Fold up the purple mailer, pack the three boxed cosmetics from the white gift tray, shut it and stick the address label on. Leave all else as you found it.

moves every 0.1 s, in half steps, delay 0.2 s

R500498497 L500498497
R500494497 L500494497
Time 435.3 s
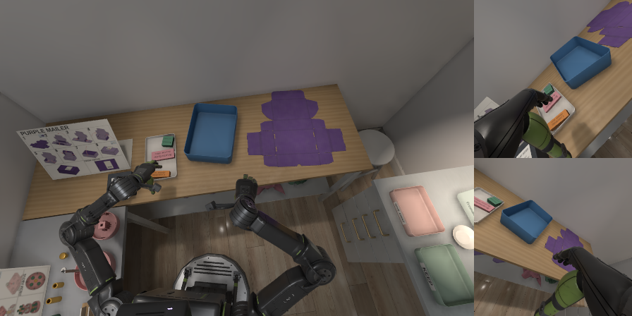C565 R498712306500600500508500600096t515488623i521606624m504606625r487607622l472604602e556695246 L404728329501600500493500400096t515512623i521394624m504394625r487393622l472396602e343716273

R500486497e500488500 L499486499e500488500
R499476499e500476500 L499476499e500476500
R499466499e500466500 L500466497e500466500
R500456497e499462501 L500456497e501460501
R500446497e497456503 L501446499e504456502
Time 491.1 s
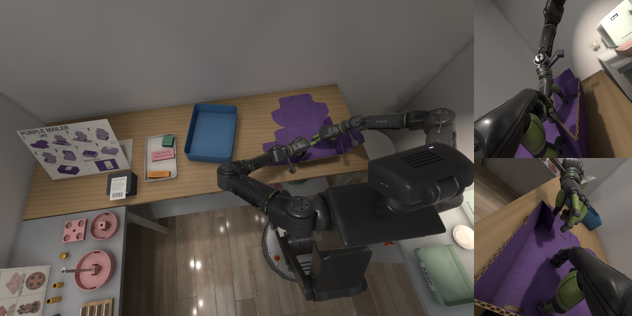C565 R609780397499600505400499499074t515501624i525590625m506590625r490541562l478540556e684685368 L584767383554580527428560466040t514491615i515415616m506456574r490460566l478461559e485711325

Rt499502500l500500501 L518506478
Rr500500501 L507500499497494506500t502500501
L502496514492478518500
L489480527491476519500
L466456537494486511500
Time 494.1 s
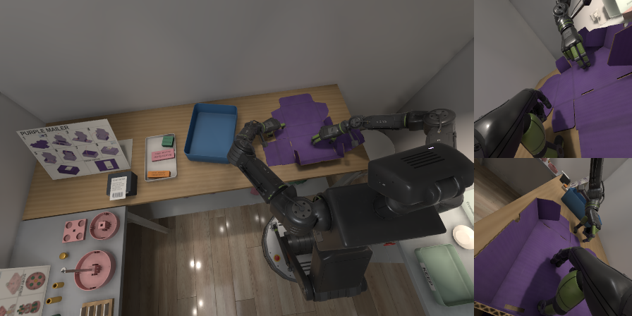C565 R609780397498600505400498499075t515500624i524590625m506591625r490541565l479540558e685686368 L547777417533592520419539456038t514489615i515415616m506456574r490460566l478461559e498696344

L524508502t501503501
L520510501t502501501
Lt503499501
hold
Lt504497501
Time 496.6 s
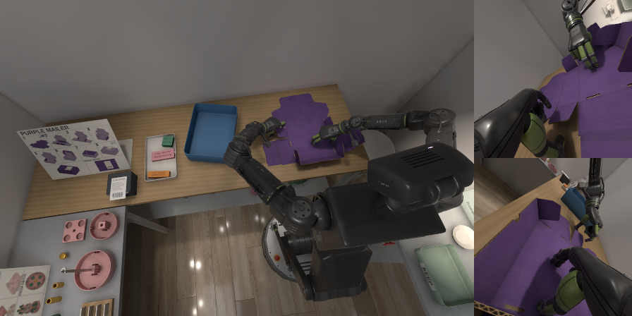C565 R609780397498600505400498499075t515500624i524590625m506591625r490541565l479540558e685685368 L547775417533592522425540448039t516490615i515415616m506456574r490460566l478461559e494695341

L538498506t500501500
L514498503
L501498501
hold
L503494500
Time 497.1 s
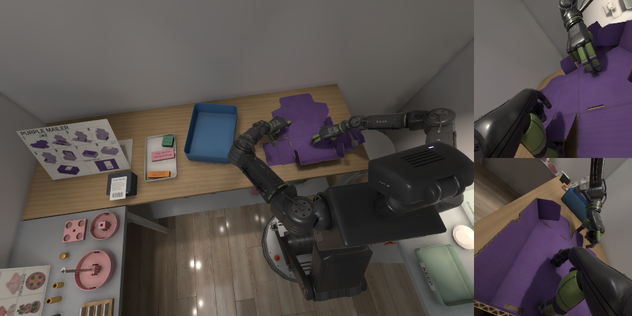C565 R609780397498600505400499499075t515500624i524590625m506591625r490541565l479540558e684685368 L555776419532592522424539448040t515491615i515415616m506456574r490460566l478461559e498696344

L520474504
L539452507
L559450511
L570462514
L576488514
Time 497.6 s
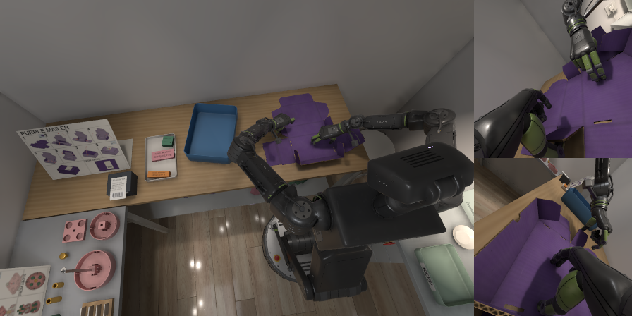C565 R609780397498600505400499499075t515500624i524590625m506591625r490541565l479540558e685685368 L561769420533592522425540448040t515491615i515415616m506456574r490460566l478461559e498693345

L576512514
L568540511t499499500
L549554509
L527538505t500498501
L500508500
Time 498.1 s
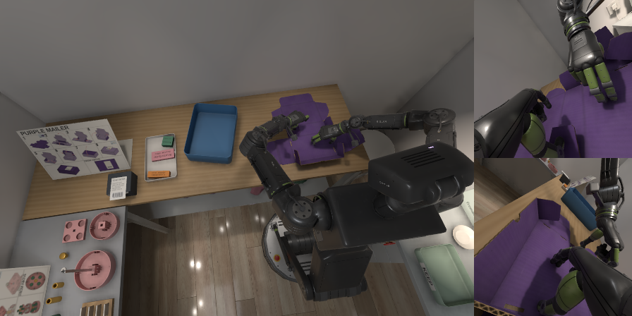C565 R609780397498600505400499499075t515500624i524590625m506591625r490541565l479540558e684685368 L580772423532592522424539448040t514491615i515415616m506456574r490460566l478461559e510694351

L459466491
L424432486501500501500t501501500
L412420476500506503500e427414475
L416430460499512501500e439414472
L420456443497514500500e439442464
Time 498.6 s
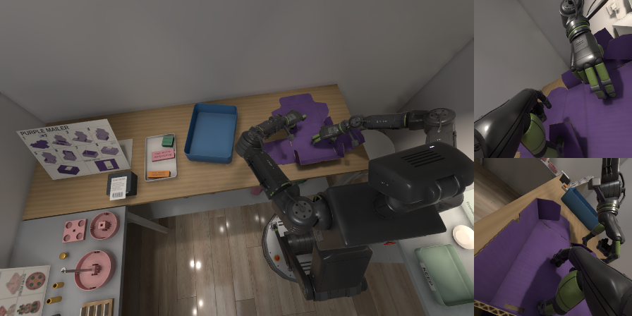C565 R609780397499600505400499499075t516500624i524590625m506592625r490541565l479540558e684685368 L571765422531592523424539448039t515490616i515415616m506456574r490460566l478461559e505691350

L420484432497514500500
L422508425499514499500
Re494512500 L423520424499516499500e438512440
L425530422499514499500e443522436
L426534424499512499500e449526433
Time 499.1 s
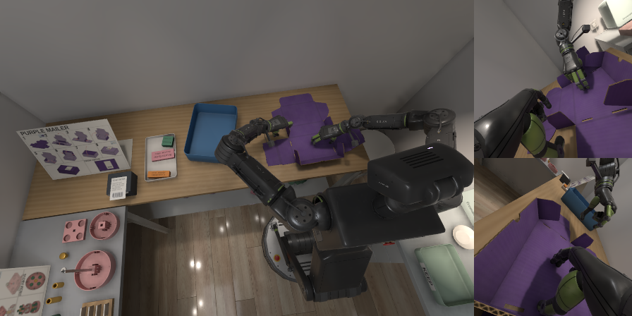C565 R609780397498600505400499499075t515500624i524590625m506591625r490541565l479540558e685686368 L552758407534592519419539457039t515490616i515415616m506456574r490460566l478461559e488679338

L432546427499508499500e460530442
L440550438500504500500
L466536463
R507526496500500497500 L488510490
hold
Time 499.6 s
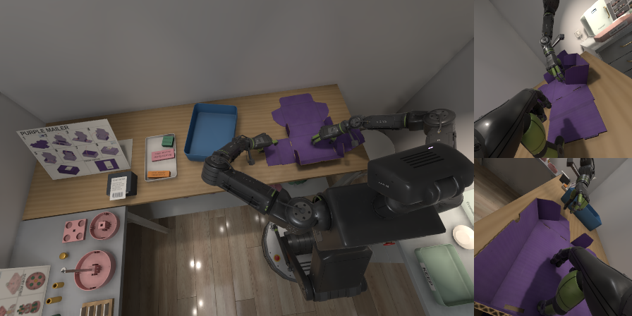C565 R609780397498600505400498499075t515500624i524589625m506591625r490541565l479540558e685686368 L532771386536592516415539464039t515490616i515415616m506456574r490460566l478461559e475686322

hold
hold
L501500501
hold
L503502503
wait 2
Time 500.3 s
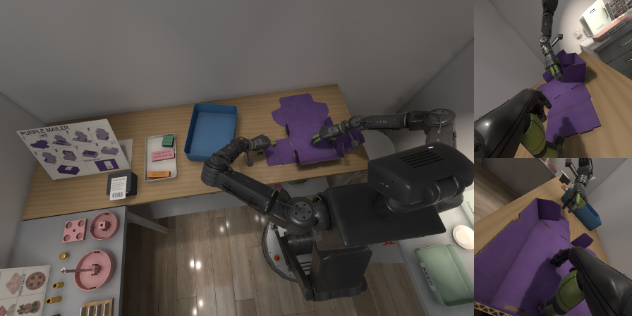C565 R609780397498600505400498499075t515500624i524590625m506591625r490541565l479540558e685686368 L532771385536592515415539464039t515490616i515415616m506456574r490460566l478461559e475687321

hold
L500512503500502500500
L500524503
L501524501
L501518501
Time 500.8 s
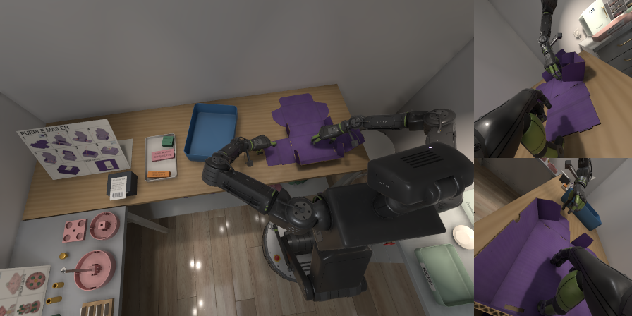C565 R609780397498600505400498499075t515500624i524590625m506591625r490541565l479540558e685686368 L531773386536592515415539465039t515490616i515415616m506456574r490460566l478461559e475688322

L501516501
L503514500
L514508503
L530506505
L538506506t500502501
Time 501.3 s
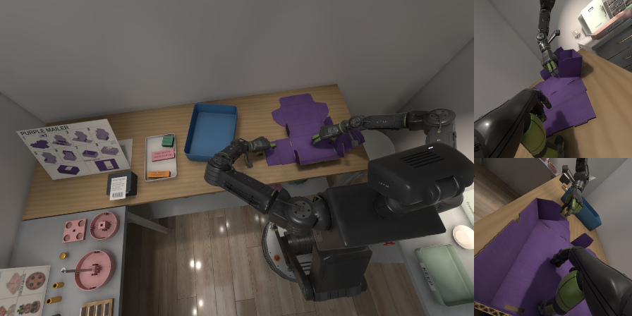C565 R609780397498600505400498499075t515500624i524590625m506591625r490541565l479540558e685686368 L532777386536592515415539465039t515490615i515415616m506456574r490460566l478461559e477691323

L537506507t501502501
L524506502t501502501
L520508501
Lt502498501
hold
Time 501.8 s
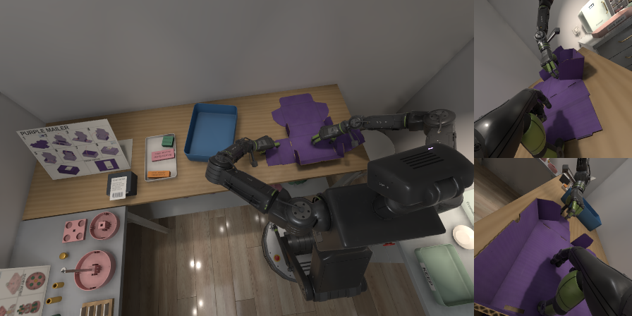C565 R609780397498600506400498499076t515499624i524589625m506591625r490541565l479540558e685686368 L537777387534593516414537464042t514493615i515415616m506456574r490460566l478461559e478691325

Lt502497501
L514502500t502496500
L514496500t502495500
L514492500500502494500
L514486500t502493499
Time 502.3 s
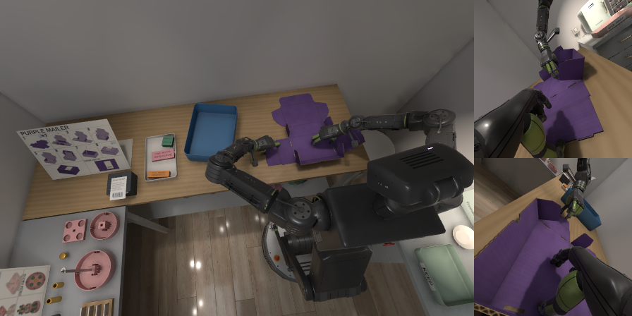C565 R609780397498600505400498499076t515499624i524589625m506591625r490541565l479540558e685686367 L537776387534593515414537465043t514494616i515415616m506456574r490460566l478461559e478691325

L514480500t503492498
L517476501t503491498
L521474502t503491497
L524470502t502490497
L532464503t502490497
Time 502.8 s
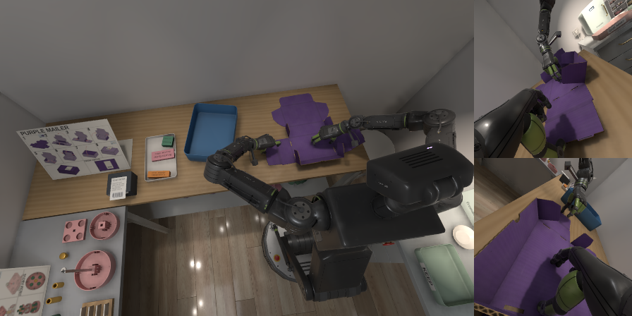C565 R609780397498600505400498499076t515499624i524589625m506591625r490541565l479540558e685686367 L537773387535593515414538465043t515494617i515415616m506456574r490460566l478461559e477689325

L539460504t502490497
L546462506
L542472504t502491497
L489496497500494497500
L432520489500488497500t501499500
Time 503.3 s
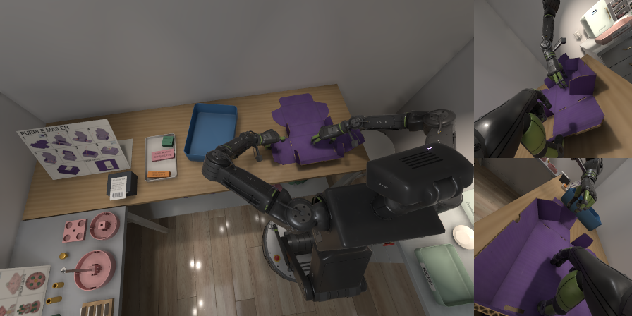C565 R609780397498600505400498499076t515499624i524589625m506591625r490541565l479540558e685686367 L542763388535593515414538465037t516488615i515415616m506456574r490460566l478461559e477682325

L428554490500486497500t499505502
L461578496500488497500t498507502
L490562501499492499500
L513526505
L537504507
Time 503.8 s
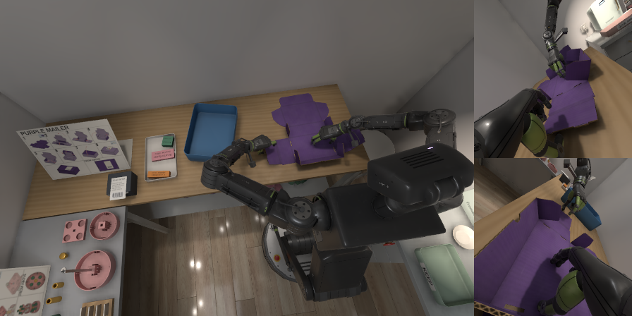C565 R609780397498600505400498499075t515500624i524590625m506591625r490541565l479540558e685686368 L532774387535592518419539457038t515489615i515415616m506456574r490460566l478461559e474689320

L551500507
L537498507
hold
hold
hold
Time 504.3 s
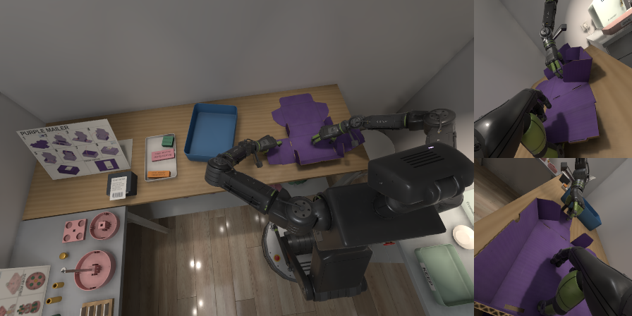C565 R609780397498600505400498499075t515500624i524590625m506591625r490541565l479540558e685686368 L540776388534592518419539457040t515490615i515415616m506456574r490460566l478461559e477692323

hold
L514464500500508503500
L528430501498516504500
L538418503500516503500
L544424506499512501500
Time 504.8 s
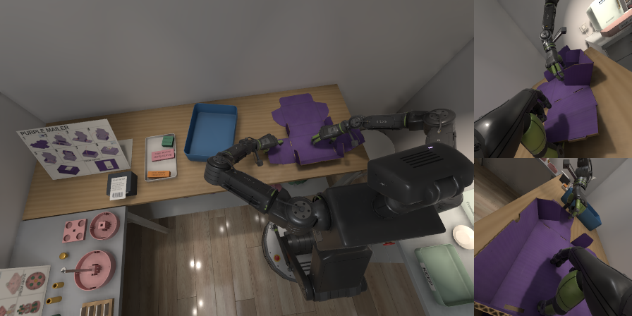C565 R609780397498600505400498499075t515500624i524590625m506591625r490541565l479540558e685686368 L541773388534592517418539458040t515491615i515415616m506456574r490460566l478461559e477690324

L555430509499508501500
L565436511500506500500
L573450514500504500500
L579462514
L584476514500502500500
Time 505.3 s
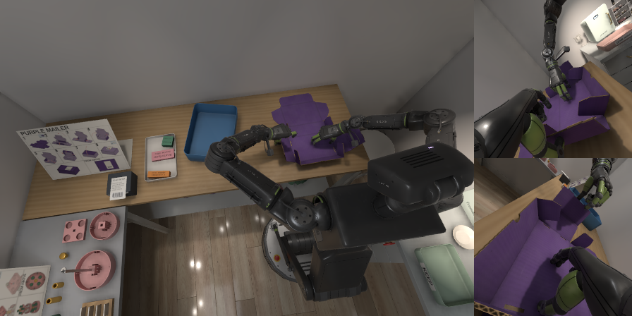C565 R609780397498600505400498499075t515500624i524590625m506591625r490541565l479540558e685686368 L554753390535593514413537467040t515491615i515415616m506456574r490460566l478461559e480675330

L589490516t500499501
L589506516
L580516516
L549514509
L513504502
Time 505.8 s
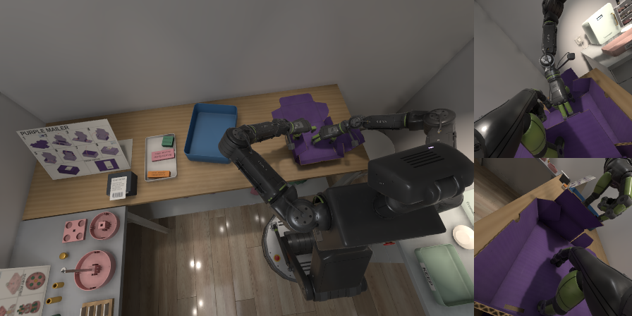C565 R609780397498600505400498499075t515500624i524590625m506591625r490541565l479540558e685686368 L579749394535593513413537468040t515491616i515415616m506456574r490460566l478461559e492672342

L470492495498500504500
L442480491497502511500
L435468495497502514500
L442458499495504515500t501500499
L456446508494504517500
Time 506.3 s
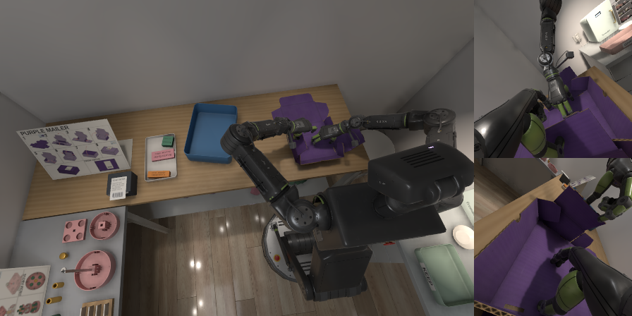C565 R609780397498600505400499499075t515500624i524590625m506591625r490541565l479540558e685685368 L575747393530595511411532468040t515491616i515415616m506456574r490460566l478461559e494669343

L470440515494502514500
L484460512495502510500t499500500e513460493
L494486505t499500500e503490497
Le503498500
hold
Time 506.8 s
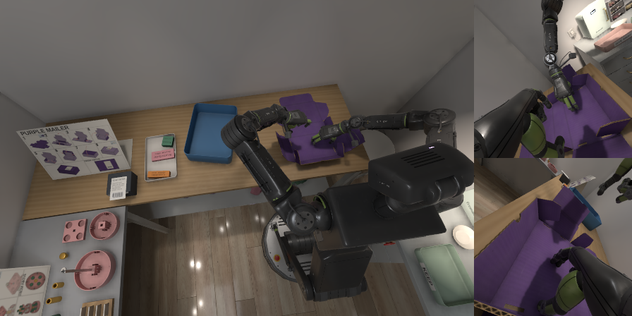C565 R609780397498600505400499499075t515500624i524590625m506592625r490541565l479540558e685685368 L566736395520598507407521470040t515490615i515415616m506456574r490460566l478461559e496651340

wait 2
Lt501502502i501497503m500500504
Lt503509507i503490508m499496522
Lt498515508i504487508m498474543
Lt496516505i505484504m500448544
Lt501512501i506490501m501445526
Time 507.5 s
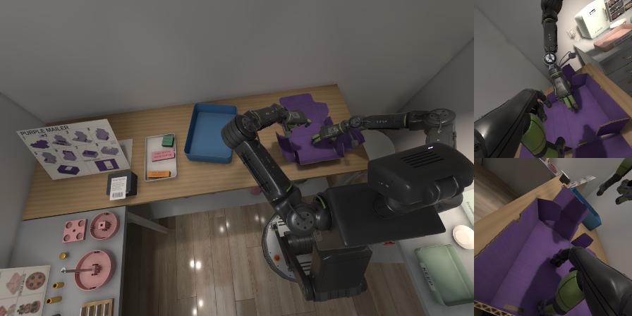C565 R609780397498600505400498499075t515500624i524590625m506591625r490541565l479540558e685686368 L566736395519598507407520470045t516494618i516410620m506457582r490460566l478461559e497651340

Lt503506500i505495499m502463507
Lt501503500i503499500m501483500
hold
Lt499496501i500503501m500502500
L496502520498502504500t500484501i500512501m500512499
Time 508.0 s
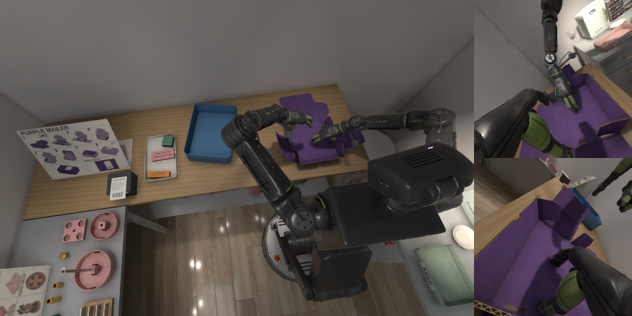C565 R609780397498600505400499499075t515500624i524590625m506591625r490541565l479540558e685686368 L566736395519598507407520470096t516511623i523395624m506397626r490460566l478461559e497651340

L490506548495506510500i500513501e527514526
L488510563494508514500t500488500i500512500m500511500e534528537
L486512567492508515500t500489500i500511500m500513501e538536538
L486514567492508515500t500486500i500511500m500512500e543542537
L486516565494508514500t500487500i500511500m500512500e544554538
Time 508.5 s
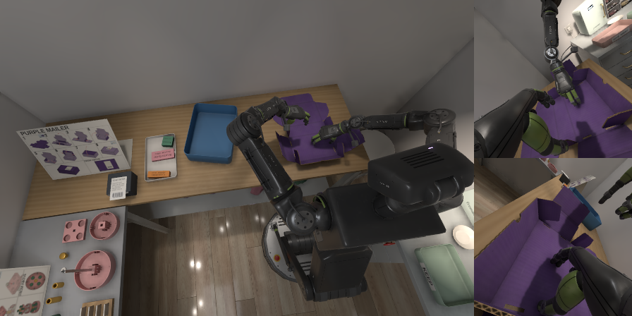C565 R609780397498600505400498499075t515500624i524590625m506591625r490541565l479540558e685685368 L564737402515599504405515472076t515497625i524407626m506405625r490460566l478461559e502654344

L490528553495506513500t500496500i500510500m500510500e538560532
L492546538498504510500t500498500i500505500m500505500e529566525
L495558521500502506500t500501500i500501500m500501500e522558518
L497562508t500492499i500503499m500503499r500500499l501500499e512550508
L500544503t500500499i500501500m500501500r499500500l501500500e508532506
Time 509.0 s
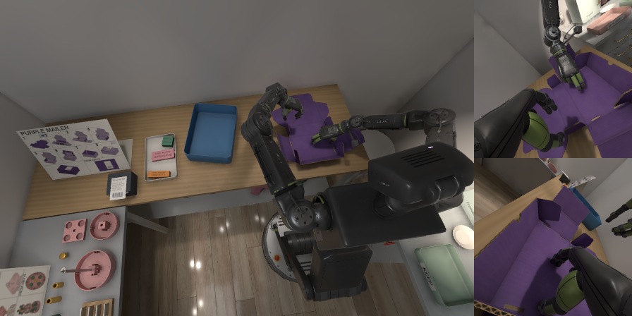C565 R609780397498600505400499499075t515500624i524590625m506592625r490541565l479540558e685685368 L560744418501600497402501479044t515483625i523424626m506424626r490460566l478461559e512669354

Lt500493499i500505499m500505499r500500499l500500499
Lt500502500i500500501m500501500r500499500l500500501
L499500499i500499500
Lt500500501i500501501m500501501r500500501
R506528495 L501516501t500496501i500506500m500504501
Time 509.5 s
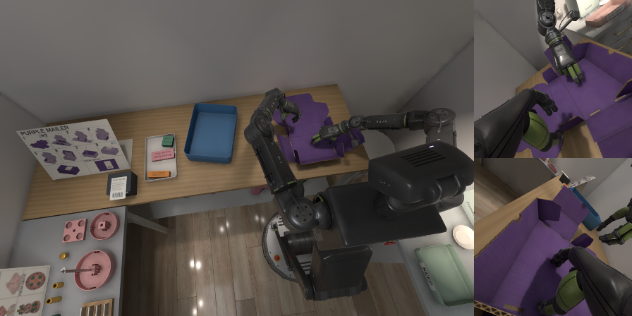C565 R609780397498600505400499499075t515500624i524590625m506591625r490541565l479540558e685685368 L560754420500600497402500479035t515478624i523428625m506427625r490460566l479461559e515676355

L506540500t500496500m500505500
L506548500t500495500i500507500m500506500
L503540500t500495500i500506500m500506500
L500534500i500506500m500505500
L499532499t500495500i500507500m500506500
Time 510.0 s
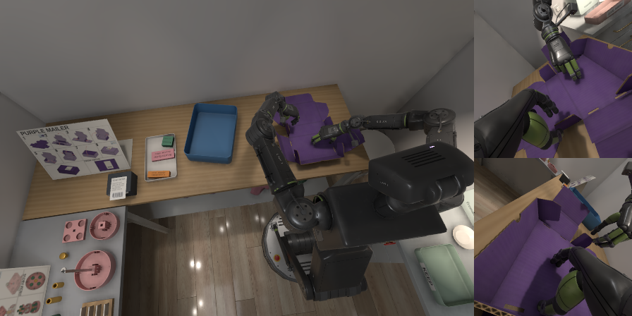C565 R609780397498600505400498499075t515500624i524590625m506591625r490541565l479540558e685685368 L561761420500600497402500479028t515476624i524433626m506432625r490460566l479461560e516681356

L500522500t500495500i500506500m500506500
L500510500t500495500i500507500m500506500
Lt499495500i500507500m500506500
Lt499495500i500507500m500506500
Lt500495500i500505499m500506500
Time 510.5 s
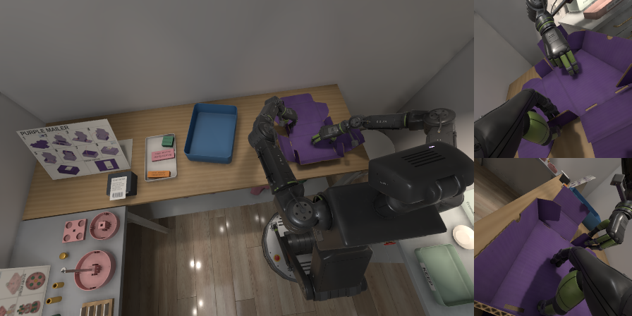C565 R609780397498600505400498499075t515500624i524590625m506591625r490541565l479540558e684685368 L561768420500600497402500479013t516469625i524442626m506440626r490460566l479461560e518687356

Lt500494500m500505499
Lt500497499i499504499m500502499
Lt501487495i498508497m500505496r500500498l500500498
Lt502479491i496513495m499509494r500500497
Lt503474489i496514494m499511494r500500497l501500497
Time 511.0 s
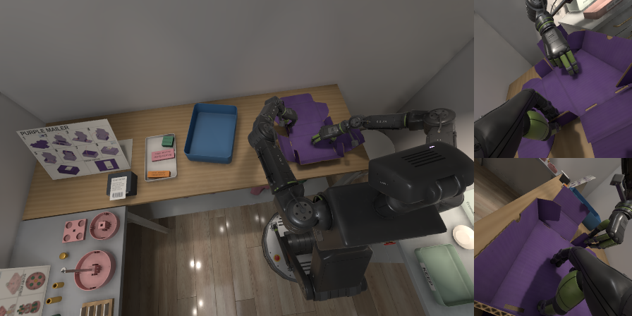C565 R609780397498600505400498499075t515500624i524590625m506591625r490541565l479540558e684685368 L561768420500600497402500479001t515463625i524448626m506448626r490460566l479461560e518687356

L500494494510500502500t503475489r500500497
L503488486527500505500i496514494r500500497l501499498
L505486476537502507500r500500497l500500498
L505486473537502507500r500500497l500500498
L505486473537502507500
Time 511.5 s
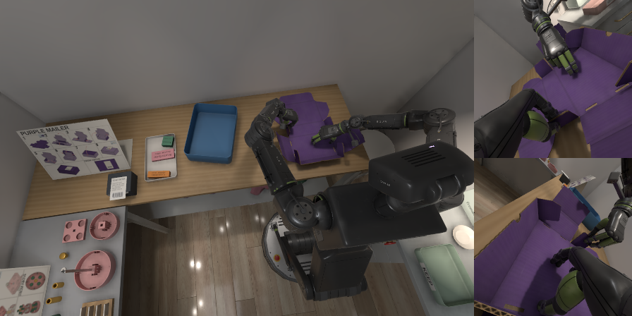C565 R609780397498600505400499499075t515500624i524590625m506591625r490541565l479540558e684685368 L561767419499600502402500478000t515462624i524450626m507449625r490460563l479460557e513682354

L507488472538502508500i501515493r500499497l500499498
L508490471539502507500
L510492469538502506500
L511494465530502505500i498514494r499499498l500499498e515466502
L510498461518502505500e508482500
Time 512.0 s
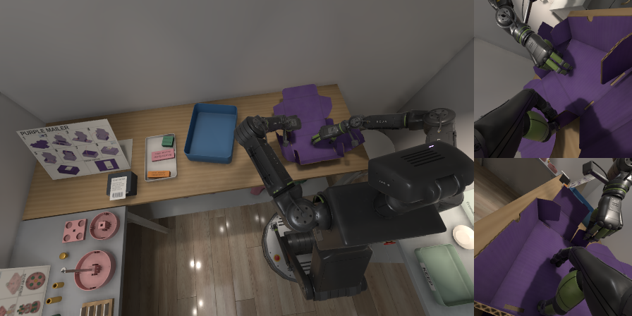C565 R609780397498600505400498499075t515500624i524590625m506591625r490541565l479540558e685685368 L562765413491591541402500480000t514462624i522450626m507449625r490459558l479459553e506669351

L509502459511502503500e497496497
L510508458508502503500i494512495r500498499e496504498
L513514458507502502500e494516500
L514520457506502503500e496520501
L514528459504502502500t505475489i496514494m499508496e493530501
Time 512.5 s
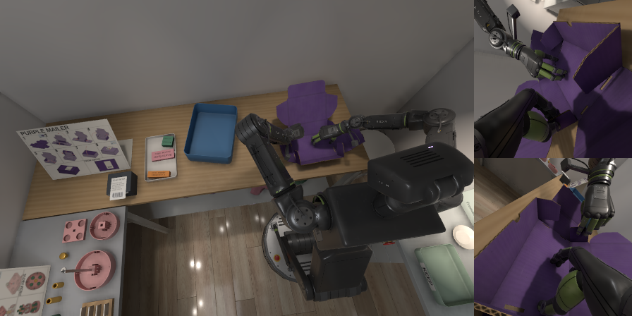C565 R609780397498600505400499499075t515500624i525590625m506591625r490541565l479540558e685685368 L564764405489581558402500480000t514462624i526450626m507450624r490458556l478458551e507665350

L513532464504504502500e493540501
L508528473503502500500e492532500
Le497522500
L503514494
Lt507474488m499506497
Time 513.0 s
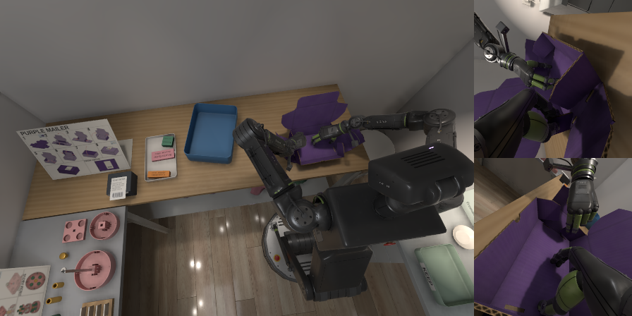C565 R609780397498600505400499499075t515500624i525590625m506592625r490541565l479540558e685686368 L567768397488575565402500481000t513463624i527450626m506451624r490457556l478458551e504672350

hold
hold
R507508496
R507478496 Lt508473489i492514494m500506498
R503434494 L502510496496502501500
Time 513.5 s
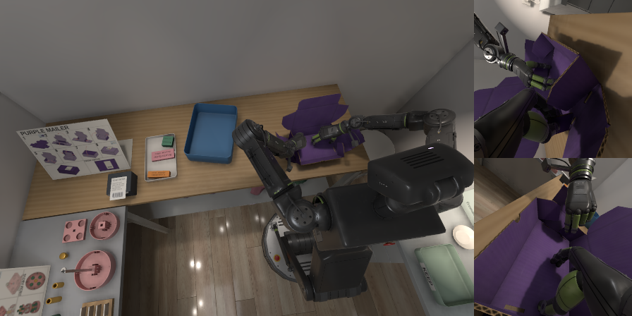C565 R609780397499600505400499499075t514501624i524590625m506591625r490541565l479540558e685686368 L567769397488575565402501481000t513463624i527450626m506451623r490457556l478458551e504672350

R502394490r500499501l500500501 L500508497i493516493
R521392478491496503500
R549414468477490508500r500500501
R578452463464484514500l500499501
R599486460455478520500
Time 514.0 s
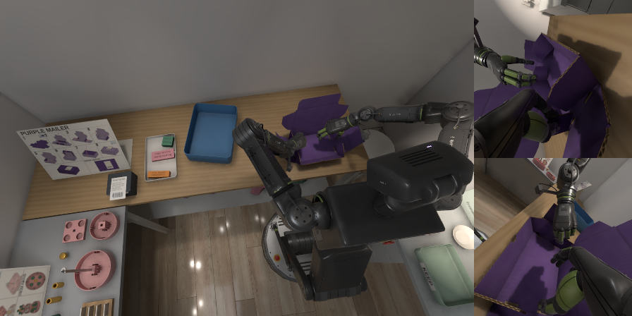C565 R613759394498600501400498497074t515502624i524592625m506591625r490540566l479540559e690672365 L567769397488575565402500482000t513462624i524450626m507450624r490457556l478458551e504672350

R578500469464482517500
R533500486483492508500 Lt509473488
hold
hold
hold
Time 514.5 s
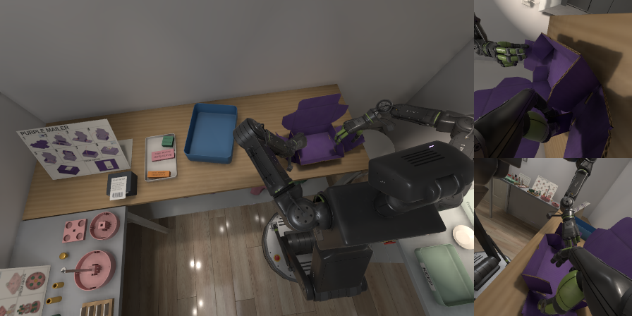C565 R630756386488596475402484487074t515502624i524592625m506591625r490540566l478539560e703680356 L567769397488576564402500482000t513463624i524450626m507450624r490457556l478458551e504672350

hold
hold
R503500497 Lt510473488
hold
R500500497
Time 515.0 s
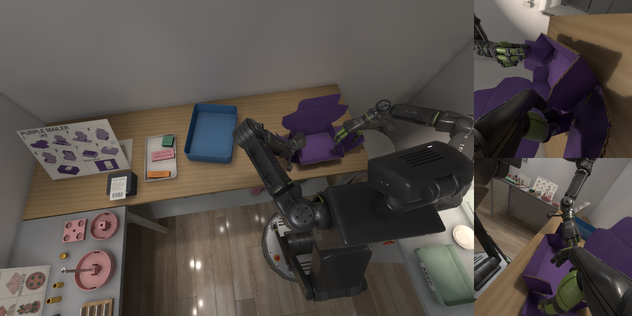C565 R629756386488596474402485487074t515502624i524592625m506591625r490540566l478539560e703680356 L567769397488576564402500482000t513462624i524450626m507450624r490457556l478458551e504672350

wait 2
Rt502500501i500501500
Rt523513501i501511498m500507500r500500502
Rt549538492i502527491m500524499r499503524l501498507
Rt554563474i502537483m499540493r495536552l495514535 Lt511473487m499506497
Rt529576457i502535478m499545483r493589539l484553542
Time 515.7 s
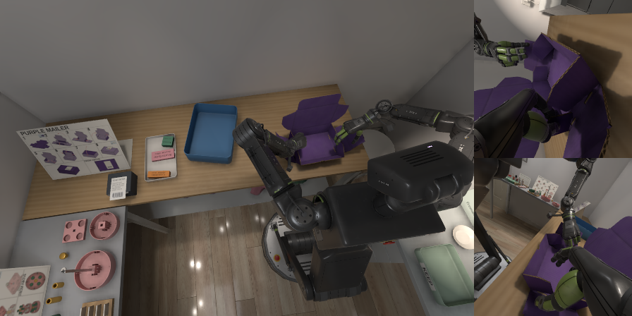C565 R630756386488596474402485487074t529509626i524599624m506596626r490540568l478538560e703680356 L567769397488576564402500482000t514462624i524450626m507450624r490457556l478458551e504672350

Rt495566458i501521484m499532482r494594508l478580517
Rt483540473i500510491r497566479l485567490
Rt484518489i500507493m499508492r499524483l496531485
R499498499t491505499m499505495r500509491l502509493
Rt495502500i499497504m499491508r502491508l504498503
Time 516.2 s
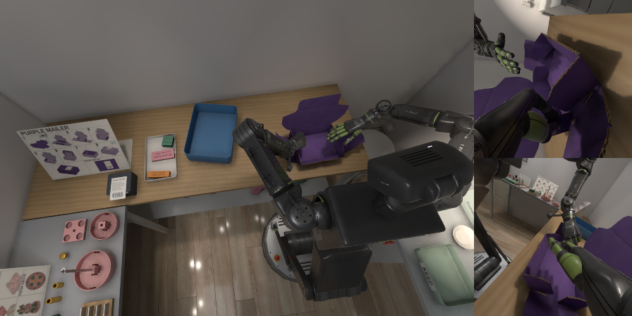C565 R630756386488596474402485487028t562600575i526640601m505648607r483640603l459616591e703680356 L567769397488576564402500482000t514462624i524450626m507450624r490457556l478458551e504672350

Ri498497504m500491508r503492508l503498503
Ri498497504m500491508r502491508 Lt511473488i494517492m499505498
Ri498495505m500490507r502491507
Ri499494506m500490507r501490507
Ri499494506m500490506r501490506l500500499
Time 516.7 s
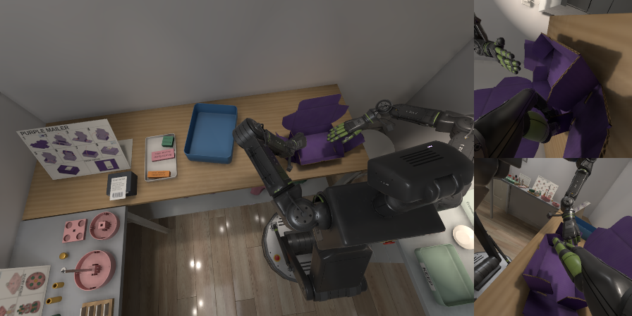C565 R630756386488596474402485487021t555604575i525640602m504641613r485633608l463618592e703680356 L567769397488576564402500482000t515462624i526450626m507450624r490457556l478458551e504672350

Ri499494505m500493504r500491505
Ri499493506m500495502r500493503l500502498
Ri500494505m500496501r500496502 Li492518491
Ri500495504m500497501
Ri500493505m500496501l500500499
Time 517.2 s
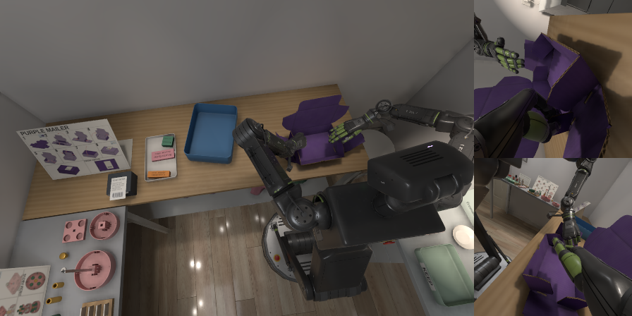C565 R630756386488596474402485487009t556604575i523629612m504627621r486619617l463617592e703680356 L567769397488576564402500482000t516462624i527450626m506450625r490457556l478458551e504672350

Ri499491505m500496501
Ri499493504
Rl499503497
Ri500498501l499503497
R497496497i500499501
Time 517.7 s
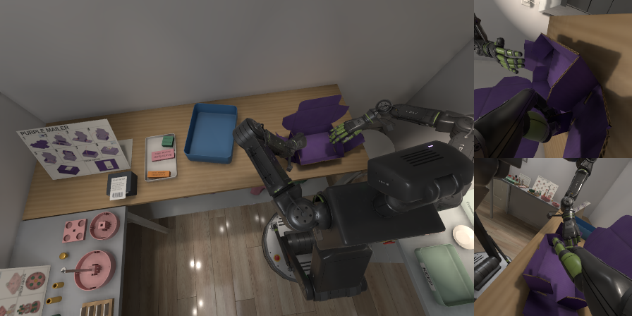C565 R630756386488596474402485487001t556604575i522618618m504622622r486618618l463616593e703680356 L567769397488576564402500482000t516462624i523449626m506450625r490457556l478458551e504672350

hold
hold
R500532489
R504568477
R505582473i500501500
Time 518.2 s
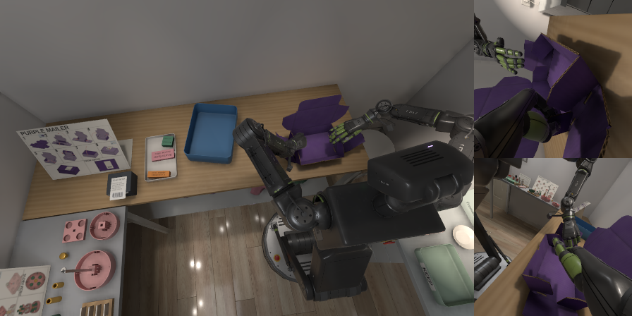C565 R629756385488596474402485487001t556604575i522617619m504622622r486618618l463618591e703680356 L567769397488576564402500482000t516462624i523449626m506450625r490457556l478458551e504672350

R504576477
R502564485
R500546494
R497526506
R492510512
